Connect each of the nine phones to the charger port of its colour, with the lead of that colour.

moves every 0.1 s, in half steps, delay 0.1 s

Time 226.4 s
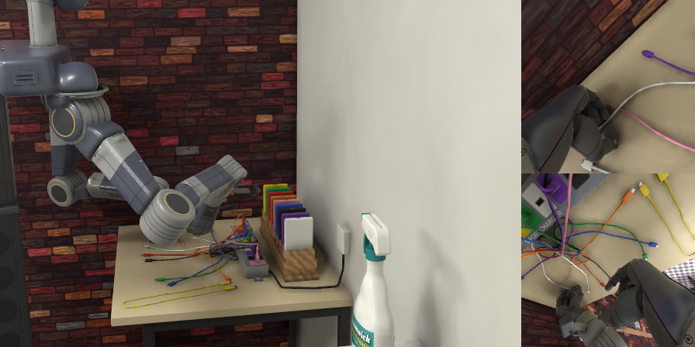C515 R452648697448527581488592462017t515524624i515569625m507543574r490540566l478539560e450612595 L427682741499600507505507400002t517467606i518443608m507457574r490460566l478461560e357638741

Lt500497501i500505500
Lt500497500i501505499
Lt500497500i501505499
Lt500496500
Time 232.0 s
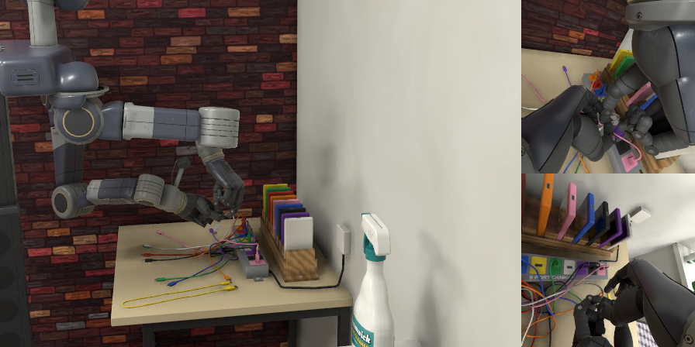C515 R474642694478597495589518458009t515529624i515563625m507543574r490540566l478539560e475573633 L475648695585552491499484401000t518462606i519450608m507455563r490457556l478458551e368639712

Rt500503500i501495500
Rt500503500i501495500
Rt500503500i501495500
Rt499503500i500495500
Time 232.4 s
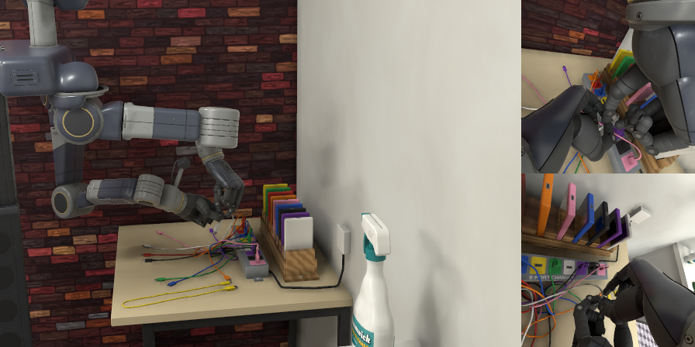C515 R474642694478597495589518458002t515533624i516558626m507543574r490540566l478539560e475573633 L475648695585552491499484401000t518462606i519450608m507455563r490457556l478458551e368639712

Rt499504501i500495500
Rt500504500i501494499
R497500501t500505500i501493498 Lt500494497i501506496
Rt500507499 Lt500496498i501504497
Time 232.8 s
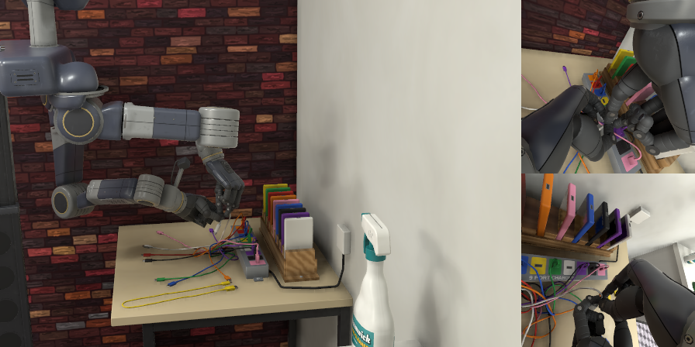C515 R474642694478597495589518458000t515536625i516553626m507543574r490540566l478539560e475573633 L474648695585552491499484401000t518462606i519450608m507455563r490457556l478458551e368639712

Lm500500501r500500501
Rt500507500 Lm500500502l501501501
Rt500507500 Lr500500502
Rt500507499
